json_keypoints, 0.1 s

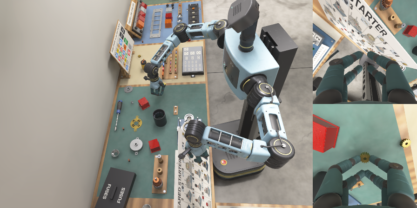R 494 -223 839, -7 6 -100, -69 -72 0, 15, tips 19 -15 130, 19 16 130, -19 6 127, -19 -6 127. L 402 374 1079, 0 -1 -100, 47 -88 1, 9, tips 19 12 131, 19 -13 131, -19 -13 131, -19 13 131. Base. Camera 503 829 2124, 2 -60 -80, -97 18 -16
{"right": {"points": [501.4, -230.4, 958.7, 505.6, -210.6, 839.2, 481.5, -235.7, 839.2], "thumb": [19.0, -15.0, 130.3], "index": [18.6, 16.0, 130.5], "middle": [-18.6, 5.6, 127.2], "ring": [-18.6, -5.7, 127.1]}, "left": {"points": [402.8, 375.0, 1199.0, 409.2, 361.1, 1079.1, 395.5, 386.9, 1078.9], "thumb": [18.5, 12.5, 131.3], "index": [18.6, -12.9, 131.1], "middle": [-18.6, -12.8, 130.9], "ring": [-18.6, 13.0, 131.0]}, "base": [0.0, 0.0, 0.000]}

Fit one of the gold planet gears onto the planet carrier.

{"right": {"points": [495.7, -215.2, 1009.2, 494.7, -200.8, 889.6, 480.7, -215.3, 889.7], "thumb": [18.9, -0.6, 124.5], "index": [18.6, -5.9, 120.5], "middle": [-18.6, -5.3, 121.8], "ring": [-18.6, 5.5, 120.9]}, "left": {"points": [402.5, 375.2, 1199.0, 409.0, 361.1, 1079.1, 395.1, 387.2, 1078.9], "thumb": [18.5, 12.6, 131.4], "index": [18.6, -12.8, 131.1], "middle": [-18.6, -12.6, 130.7], "ring": [-18.6, 13.1, 131.0]}, "base": [0.0, -0.1, 0.000]}
